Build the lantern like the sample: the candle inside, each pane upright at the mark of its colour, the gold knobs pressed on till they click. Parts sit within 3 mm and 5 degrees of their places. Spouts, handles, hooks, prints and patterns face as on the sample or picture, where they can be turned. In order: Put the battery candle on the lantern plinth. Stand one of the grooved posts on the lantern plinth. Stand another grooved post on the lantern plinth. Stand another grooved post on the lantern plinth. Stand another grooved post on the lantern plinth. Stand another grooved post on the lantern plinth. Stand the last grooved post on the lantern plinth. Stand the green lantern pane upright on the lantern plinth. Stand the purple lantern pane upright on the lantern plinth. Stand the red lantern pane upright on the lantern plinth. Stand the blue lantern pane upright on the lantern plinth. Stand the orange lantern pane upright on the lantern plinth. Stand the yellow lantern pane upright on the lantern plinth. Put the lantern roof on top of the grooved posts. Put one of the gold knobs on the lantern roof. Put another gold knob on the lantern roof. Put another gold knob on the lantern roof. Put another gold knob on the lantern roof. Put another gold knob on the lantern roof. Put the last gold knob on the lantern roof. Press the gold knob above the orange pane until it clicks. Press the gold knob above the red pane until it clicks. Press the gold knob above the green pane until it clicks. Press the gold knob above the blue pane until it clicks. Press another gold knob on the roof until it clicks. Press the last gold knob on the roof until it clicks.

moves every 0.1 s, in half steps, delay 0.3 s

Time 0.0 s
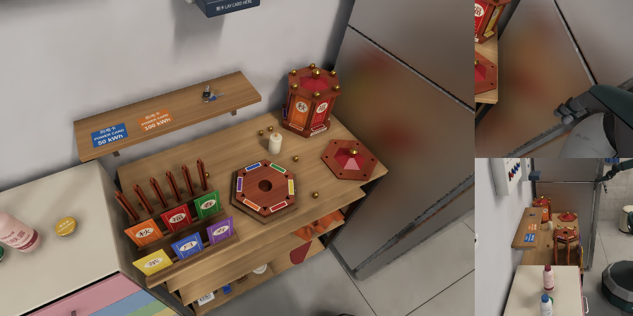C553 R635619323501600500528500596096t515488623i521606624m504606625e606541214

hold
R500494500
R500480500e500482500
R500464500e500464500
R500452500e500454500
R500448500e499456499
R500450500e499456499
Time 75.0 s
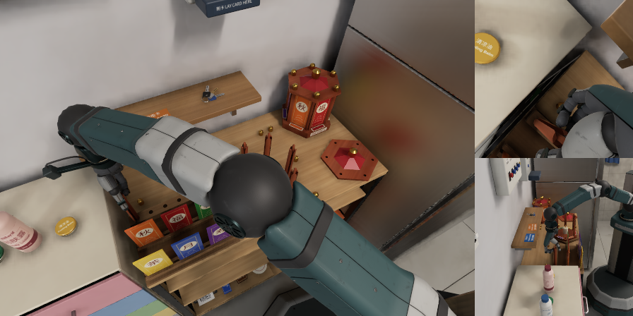C553 R430643323527580446464560571017t515537624i523570597m505569602e504567287

Rt503515495
Rt503515494
Rt502512495
Rt502514493i500499500
Rt502514493
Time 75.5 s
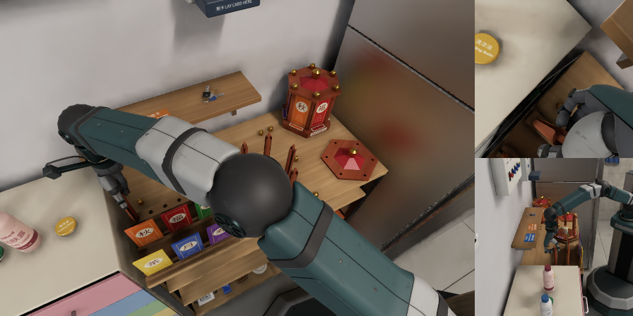C553 R430643324527580446464560571009t517545622i523570597m505569602e504567287

Rt502514492
Rt502514492
Rt501514492
Rt501514491
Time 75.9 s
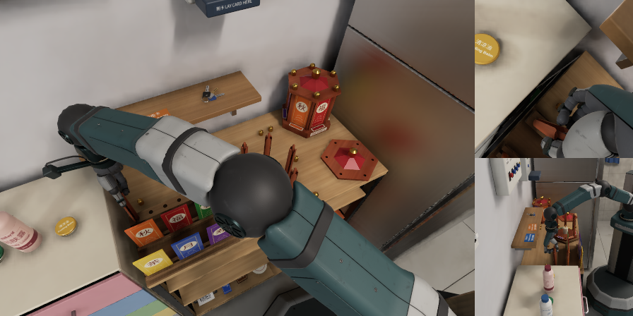C553 R430643324527580446464560571005t518550620i524572596m505569602e504567287

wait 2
R500480500
R500462500
R506456503500498500500
R515464508
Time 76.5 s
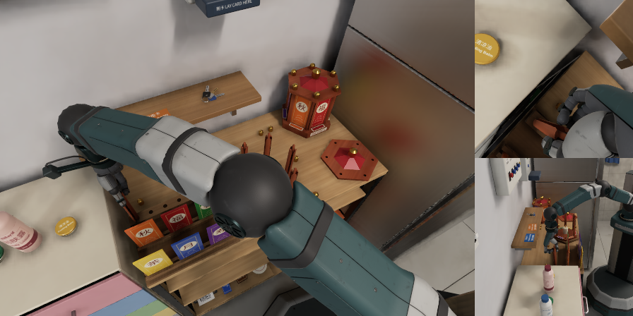C553 R430643324527580446464560571005t518551619i524572596m505569602e504567287

R538466519500496500500
R560466529500492500500
R580468538501488501500
R589472539501482501500
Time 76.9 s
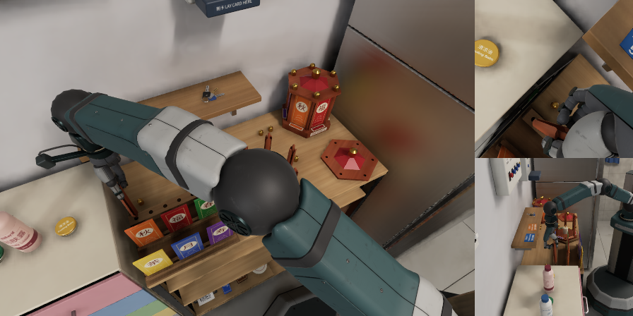C553 R432634325528580447463560571005t518551619i524573596m505569602e506564287

R595478537501478501500
R598484534500474500500
R601492528500472500500
R603500524501470501500
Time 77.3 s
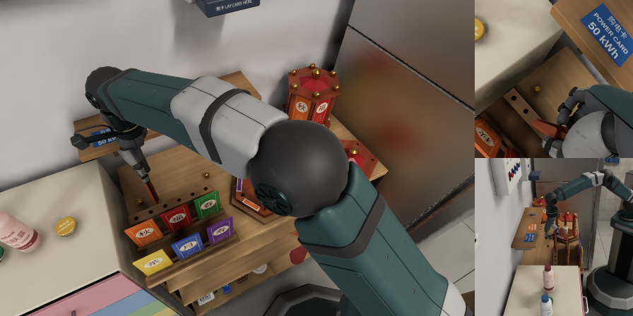C553 R449628332532581450456559567005t518551619i524573596m505569602e516554287

R603506518501470501500
R603512516503472500500
R603518513501476499500
R603522510501480499500
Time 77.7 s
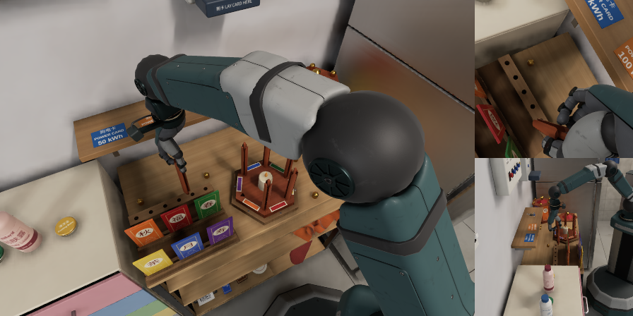C553 R471627338541581459442558558005t518551619i524573596m505569602e528544286

R597526510501484499500
R589528510503490500500
R571524508
R551518504
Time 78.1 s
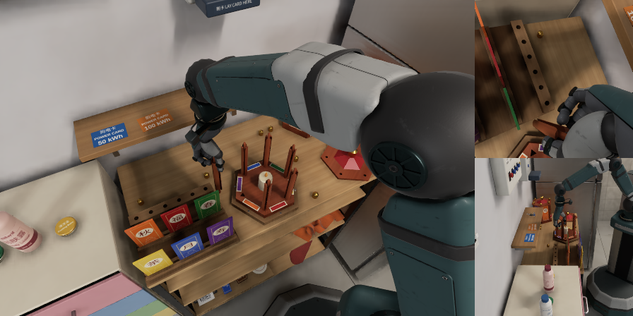C553 R492631341547582467434557548005t518551619i524573596m505569602e538537283

R527510502
hold
hold
hold
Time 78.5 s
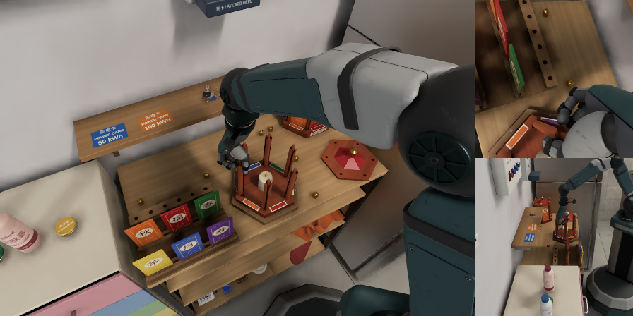C553 R506636342548582469432557547005t518551619i524573596m505569602e545535282

R500504500
R501508501499502499500
R503510503499504499500
R500512503
R500512500
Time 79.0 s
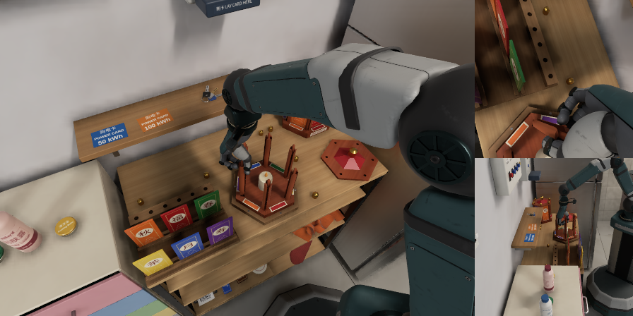C553 R506637342548582469432557547005t518551619i524573596m505569602e545535282

R500512500
R500510500
R500512500
R500512500
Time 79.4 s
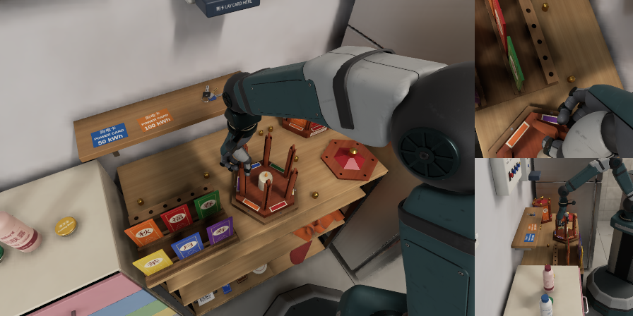C553 R506639343548582468433558547005t518551619i524573596m505569602e544535284

R500512500
R500510500
hold
R500502500
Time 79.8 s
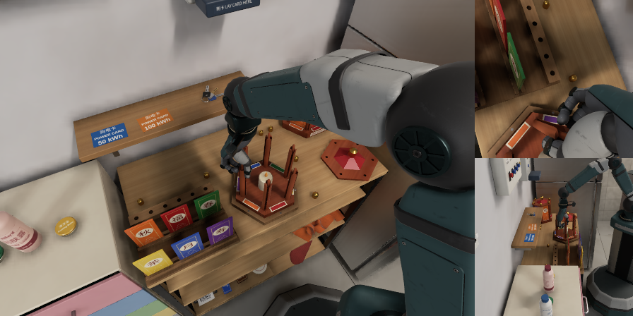C553 R506641343548582468433558547005t518551619i524573596m505569602e544536285

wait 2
Rt498486505i500499500
Rt498484506
Rt499483505
R500500500499500499500t499488503i500501500
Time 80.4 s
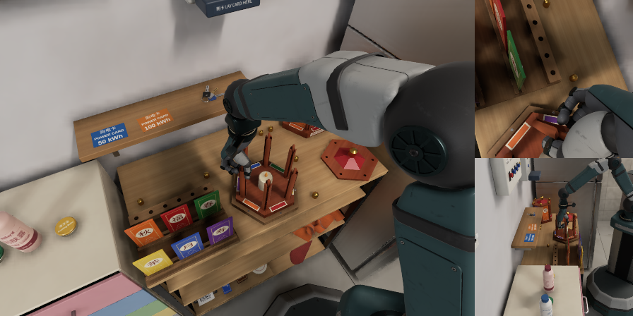C553 R506642343548582468433557548005t518551619i524573596m505569602e544536285

Rt499497501
R500500500500500500500t499502500
Rt500504499
Rt500503499
